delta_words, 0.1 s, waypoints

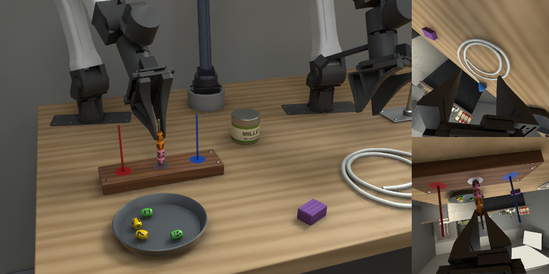R -93 383 786, 37 58 -72, 89 0 46, 15. L 329 367 865, 4 84 -53, 68 37 63, 75. Camera 1277, 0 45 89, 100 1 0

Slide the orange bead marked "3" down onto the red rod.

R right 1 up 29 tipaway 0 close 3
